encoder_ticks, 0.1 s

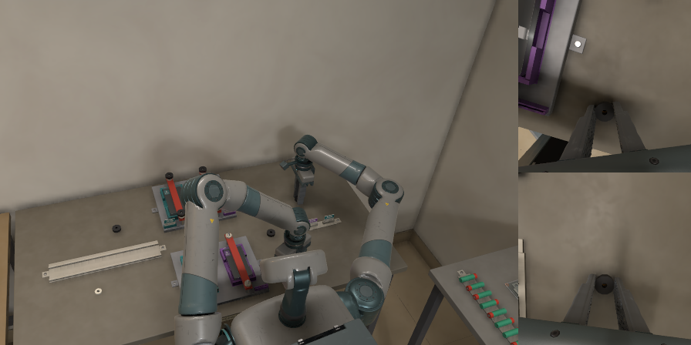R joints 96 48 -89 80 93 -96 -49, 684 -382 15, 0 1 -100, 99 -14 0, 31. L joints 130 -14 -110 108 125 -55 125, 358 -175 16, 0 1 -100, 37 -93 -1, 30. Torso joints 506. Base. Camera -544 415 1379, 68 -34 -65, -41 -91 5
3143,2590,1041,2960,3108,952,1486,31,3529,1894,792,3278,3472,1427,3466,30,506,0,0,2048

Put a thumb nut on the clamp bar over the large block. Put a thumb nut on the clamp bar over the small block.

3144,2590,1042,2960,3109,950,1477,21,3531,1896,793,3279,3474,1427,3467,0,507,0,0,2048
